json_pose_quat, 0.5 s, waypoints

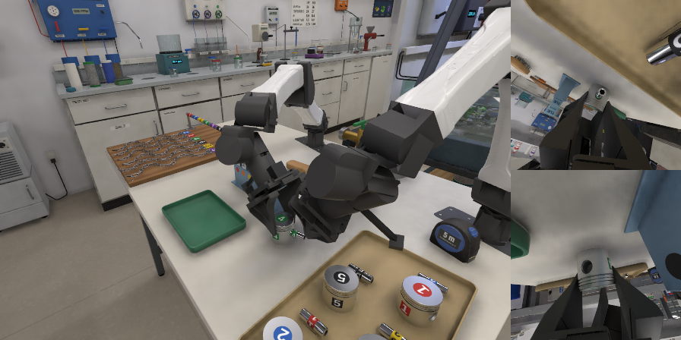R 447 99 34, -18 67 -72, -97 -23 3, 51. L 410 160 55, 21 -72 -66, 82 49 -28, 36. Camera 676 487 398, -36 -81 -46, -90 43 -5
{"right": {"position": [0.447, 0.099, 0.034], "rotation": [0.220, -0.726, 0.579, 0.301], "gripper": 0.051}, "left": {"position": [0.410, 0.160, 0.055], "rotation": [0.277, 0.399, 0.819, -0.306], "gripper": 0.036}}

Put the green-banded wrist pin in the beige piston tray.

{"right": {"gripper": 0.041}, "left": {"position": [0.428, 0.142, 0.033], "rotation": [0.300, 0.393, 0.807, -0.324]}}
